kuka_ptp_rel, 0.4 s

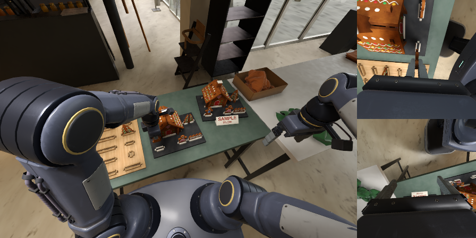R joints 23 -23 -5 114 -20 81 -26, 214 -394 1119, 0 0 -100, 0 100 0, 110. L joints -60 36 -42 113 5 47 121, 375 64 964, 0 1 -100, -98 -21 0, 8. Torso joints 533. Base. Camera 43 -10 1537, 59 -7 -81, -12 -99 0

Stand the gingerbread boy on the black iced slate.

R: PTP_REL {A1 0.01, A2 -0.06, A3 -0.04, A4 0.04, A5 0.00, A6 -0.01, A7 -0.05}
L: PTP_REL {A1 4.72, A2 6.76, A3 4.31, A4 2.81, A5 3.84, A6 -9.85, A7 -2.41}
L: GRIP(0.0)
